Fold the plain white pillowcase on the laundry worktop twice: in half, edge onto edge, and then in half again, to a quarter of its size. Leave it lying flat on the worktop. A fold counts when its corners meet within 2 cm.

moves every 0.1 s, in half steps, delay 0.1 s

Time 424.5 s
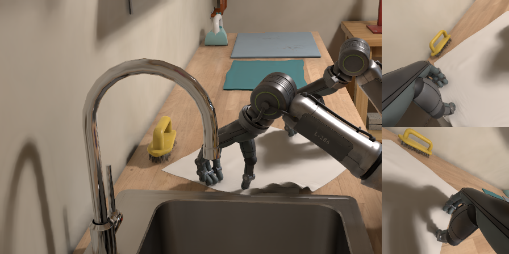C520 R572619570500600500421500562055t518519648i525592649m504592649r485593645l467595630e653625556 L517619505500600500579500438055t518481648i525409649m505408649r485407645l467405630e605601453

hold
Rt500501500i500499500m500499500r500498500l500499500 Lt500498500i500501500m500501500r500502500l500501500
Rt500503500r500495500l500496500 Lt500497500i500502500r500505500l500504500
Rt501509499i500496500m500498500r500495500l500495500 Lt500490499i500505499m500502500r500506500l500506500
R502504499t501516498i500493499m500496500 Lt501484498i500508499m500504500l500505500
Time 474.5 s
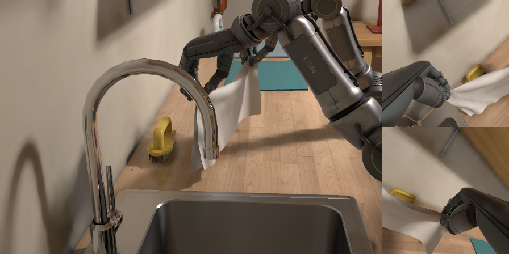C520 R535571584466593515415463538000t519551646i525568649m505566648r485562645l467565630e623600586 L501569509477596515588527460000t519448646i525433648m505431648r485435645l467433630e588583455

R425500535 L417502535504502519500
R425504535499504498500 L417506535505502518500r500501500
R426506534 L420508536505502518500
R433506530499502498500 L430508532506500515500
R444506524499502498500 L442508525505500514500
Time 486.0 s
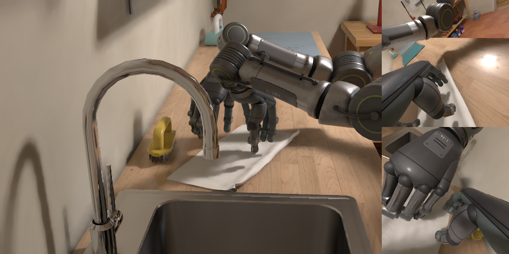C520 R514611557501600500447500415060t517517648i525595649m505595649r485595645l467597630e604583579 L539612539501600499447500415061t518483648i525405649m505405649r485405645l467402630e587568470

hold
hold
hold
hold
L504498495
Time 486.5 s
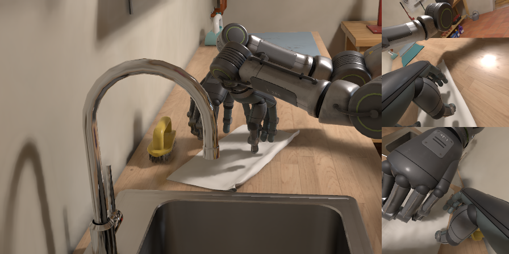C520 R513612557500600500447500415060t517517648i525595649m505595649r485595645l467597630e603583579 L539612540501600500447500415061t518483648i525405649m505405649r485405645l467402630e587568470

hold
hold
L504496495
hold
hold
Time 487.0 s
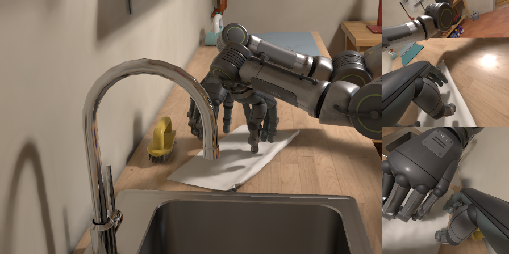C520 R513612557500600500447500415060t517517648i525595649m505595649r485595645l467597630e603583579 L539612539501600500447500415061t518483648i525405649m505405649r485405645l467402630e587568470

hold
R508506497499500503500 L507508500503500501500
R514516495499502503500 L510518500
R517528493 L512528504503502501500
R519534492 L512532504
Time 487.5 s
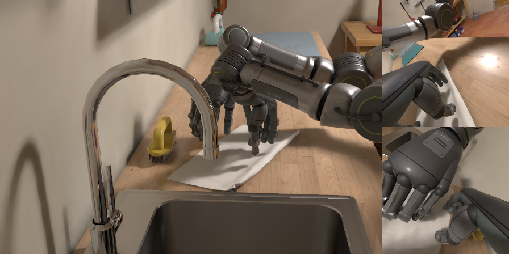C520 R514613557499600500446500416060t517517648i525595649m505595649r485595645l467597630e604584579 L539613540500600500447501415061t518483648i525405649m505405649r485405645l467402630e587569470

R514532493 L511530502
R511528495 L507526500
R507520495 L506520498
R503512498 L505514497
R503506498
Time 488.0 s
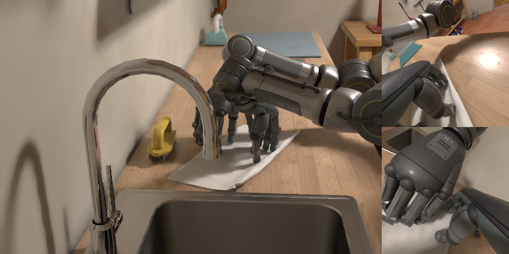C520 R516619556499600500446499416060t517517648i525595649m505595649r485595645l467597630e608588578 L540619541500600501446501416060t518483648i525406649m505405649r485405645l467402630e589570470

hold
hold
hold
R502504499t500503500i500497501m500497501r500497500l500498500 Lt500498500i501500500m500501500r500503500l500501499
Rt501507499i500497500m500499500r500495500l500495500 L503504498t501492500i500503500m500502500r500506500l500505499
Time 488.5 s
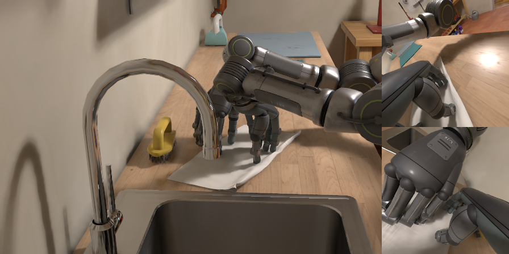C520 R516619556499600500446499416060t517517648i525594649m505595649r485595645l467597630e608589578 L540619541500600501446501416060t518483648i525406649m505405649r485405645l467402630e589571470

R502506499t501513499i499494500m500497500r500495500l500495500 Lt501486498i500507499m500504499l500506500
Rt501518497i499491499m500496499r500496500l500496500 Lt501482498i500509499m500505499r500504500l500505500
Rt501513498m500495500r500496500l500496500 Li500507499m500505499r500504500l500504500
Rt500505499m500496500r500495500l500495500 L502504496t501495500r500504500l500505500
Rt500498501m500497501r500495500l500495500 L504504495t500501500i500502500m500503500r500505500l500505500
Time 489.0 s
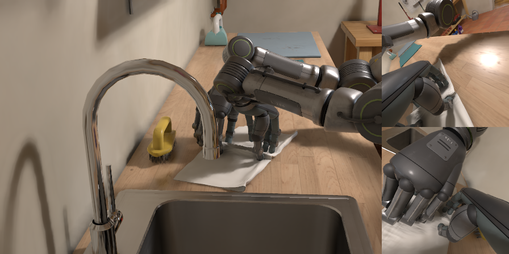C520 R516619556499600499446499416035t519535646i525586649m505589648r486587645l467590630e608589578 L540619541500600501446501416035t518466646i525415648m505411648r485413645l467410630e589570470

R503506501t499496501i500499500r500496500l500496500 Lt500503501m500502501r500504500l500505500
Rr500497500l500497500 Lt500504501r500503500
Rt500497501 L502506496i500500501r500502500
Rt500497501 L502506496t500504501r500501500
Rt500495501i500502501r500503500l500503500 Lt500506501i500498500m500499500r500497500l500497500
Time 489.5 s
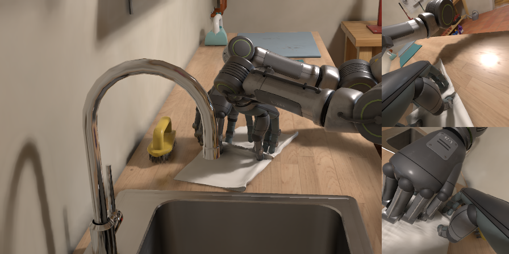C520 R516619556498600499446498416037t518531647i525585648m505587648r486582645l467584630e608589578 L541619541500600501446501416035t518467647i525416649m505414649r485418645l467416630e589570470

R503508501t500493501i500503501m500501501r500506500l500506500 Lt500508501i500496500m500498500r500494500l500494500
Rt500493501i500504501m500502501r500507500l500507500 Lt500509501i500495500r500493500l501493500
Rt500493500 Lt500509501i500496501m500498501
R503508501t500494500i501504500m500502500 Lt501509501i500496501
Ri501504500 L501504494t501508501m500498501
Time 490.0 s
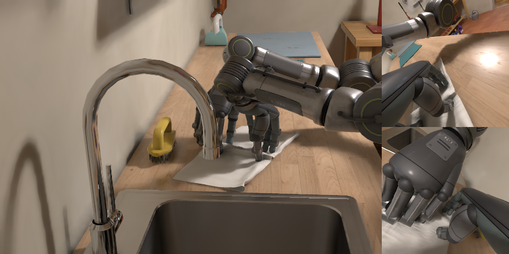C520 R516619556498600499446499416045t518524648i525586649m505587649r486589645l467592630e608588578 L541619541500600501446501416044t517474647i525413649m505412649r485411645l468409630e589570470

R503506501t499497501m500502501
Rt500502501i500499501m500498501r500497500l500498500 L502506496t500501500i501500500m501500500r500504500l500504500
Rt500505500i500498500m500499500r500494500l500494500 Lt500493499i500504499m500502499r500507500l500506500
Rt500512498i500494499m500497499r500494500l500494500 Lt501486498i500507499m500504499
Rt501517497i499491498m500495499r500495500l500495500 Lt501483497i499508499m500505499
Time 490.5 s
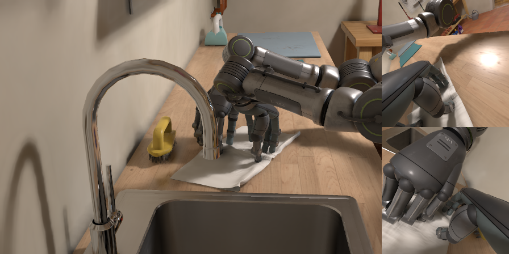C520 R516619556499600500446499416043t518526648i525586649m505587649r486585645l467588630e608588578 L540619541500600501446501416044t518475647i525414649m505413649r485416645l468413630e588570470

Lt501487498i500506499l500502500
Rt501509498i500493499m500496500r500497500l500497500 L504504495t501492499i500506500m500504500r500503500l500503500
R504506499t500505499i500494500m500496500r500496500l500496500 Lt500495500i500505500m500504500r500504500l500504500
Rt500504499r500496500l500496500 L503504493t500496499i500505499m500504500r500504500l500504500
Rt500504500i500496500m500497501r500496500l500496500 L503506493t500495499i500505499m500504500r500504500l500505500
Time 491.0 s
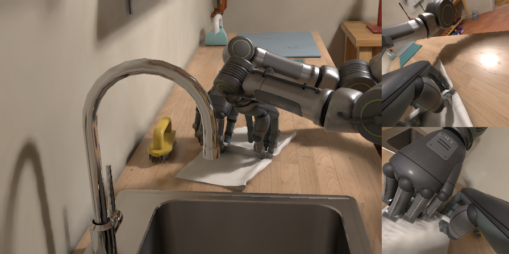C520 R516620556499600499446499416017t519543645i525576648m505579647r486579645l467582630e608589578 L541620541500600501446501416019t519458645i525423648m505420648r485421645l467418630e589570470

Ri500496500r500497500l500496500 Lm500503500r500503500
Rt500500501i500497500m500498501r500497500 Lt500498500r500503500l500503500
R503508501t499497501i500499500r500496500l501496500 L502506496t500502501i500501501l500502500
Rt499499500i500498500m500498500 Lt500498500i500503500m500502500r500502500l500502500
Rt499499500i500499500r500497500l500497500 Lt500496499i500504500m500503500r500502500l500502500
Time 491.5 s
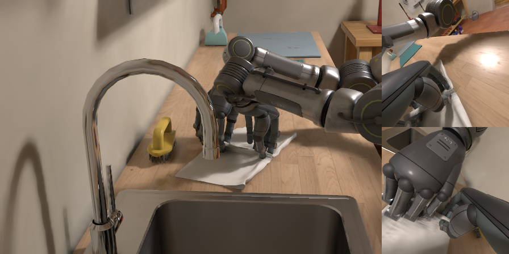C520 R516620556498600499446498416013t519544646i525573648m505575648r486573645l467576630e608589578 L541620541500600501446501416013t519456645i525426648m505423648r485425645l467423630e589571470

Rt500504499i500497499m500498500 Lt500495499i500504499m500503500r500502500l500502500
Rt501507498i500496499m500498500 L501506494t501495499i500504499m500503500r500502500l500502500
Lt501495499i500504499r500502500l500502500
Rt500505499i500496500l500499500 L501504494m500502500r500502500
Rm500499501r500499500 Lt501495499i500504500m500502500l500501500
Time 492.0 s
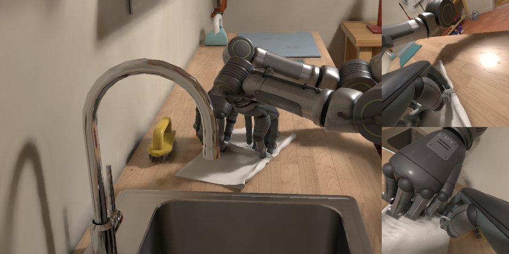C520 R516620555498600499446499416005t519549644i525570647m505572647r486571645l467573630e608589578 L541620541500600501446501416008t519453645i525429647m505427648r485429645l467426630e589570470

R504506502l500499500 Lm500502500r500501500l500501500
Rt500504499i500496499m500498500r500498500l500498500 L502506496t501495499i500505499m500502500r500502500l500502500
R504506502t500505499i500495499m500498500r500498500 Lt501494499i500506499m500503500l500502500
Rm500498500l500498500 Lr500502500l500502500
Rm500498500r500498500 Lt501494498r500502500l500502500
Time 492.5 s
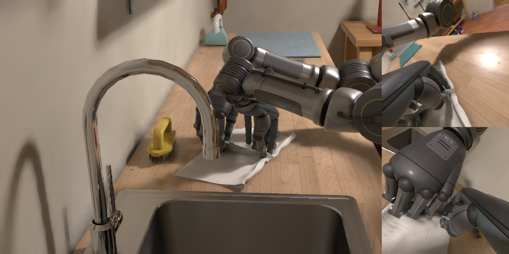C520 R516619556498600499446499416003t519549645i525569648m505571648r486569645l467571630e608589578 L541619541500600501446501416005t519452645i525430648m505429648r485431645l467429630e588570470

Rt500506498i500494498m500497499l500498500 Lt501492497i499507498m500503499r500503500l500503500
Rr500498500
Lm500503499
Rm500498500
hold
